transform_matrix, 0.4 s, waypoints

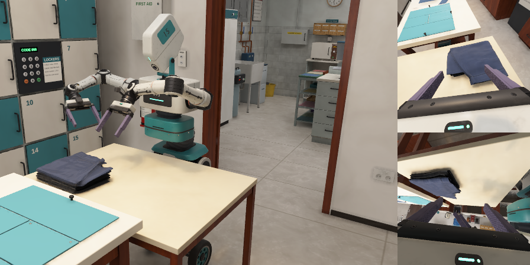R 388 -293 186, 24 80 -55, -96 29 0, 128. L 480 -26 207, 72 -2 -69, -2 -100 0, 128. Base. Camera 1635 1294 725, -79 -54 -29, -57 82 3
right matrix: -0.155 -0.958 0.240 0.388 -0.529 0.286 0.799 -0.293 -0.834 -0.003 -0.551 0.186; gripper: 0.128
left matrix: 0.695 -0.023 0.719 0.480 -0.017 -1.000 -0.016 -0.026 0.719 -0.001 -0.695 0.207; gripper: 0.128
base: 0.000 0.000 0.000

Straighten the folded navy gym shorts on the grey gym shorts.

right matrix: -0.163 -0.958 0.235 0.388 -0.556 0.286 0.780 -0.303 -0.815 -0.003 -0.579 0.206
